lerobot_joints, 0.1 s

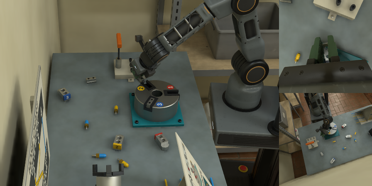R joints -16 11 119 -44 46 99, 486 22 100, 33 -43 -84, -79 -61 0, 14. Torso joints 442. Base. Camera 469 1470 1162, 0 -78 -63, -100 -4 5
{"j1.pos": -15.8, "j2.pos": 11.1, "j3.pos": 118.7, "j4.pos": -44.3, "j5.pos": 46.0, "j6.pos": 98.7, "grip.pos": 14, "t1.pos": 442.0, "forward.pos": 0.0, "left.pos": 0.0, "turn_left.pos": 0.0}

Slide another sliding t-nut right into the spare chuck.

{"j1.pos": -16.1, "j2.pos": 11.0, "j3.pos": 118.8, "j4.pos": -44.3, "j5.pos": 46.2, "j6.pos": 98.8, "grip.pos": 1, "t1.pos": 442.0, "forward.pos": 0.1, "left.pos": 0.0, "turn_left.pos": 0.0}
